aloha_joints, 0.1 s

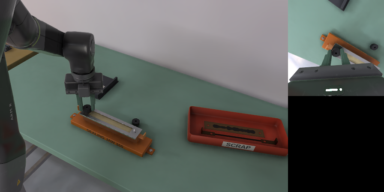R joints 33 29 98 0 54 168, 380 -286 78, 0 0 -100, -36 -93 0, 27. Torso joints 373. Camera -251 -117 666, 66 -40 -64, -48 -88 6
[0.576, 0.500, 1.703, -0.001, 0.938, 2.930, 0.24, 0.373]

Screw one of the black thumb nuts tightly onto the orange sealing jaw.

[0.578, 0.502, 1.705, -0.001, 0.935, 2.922, 0.38, 0.373]
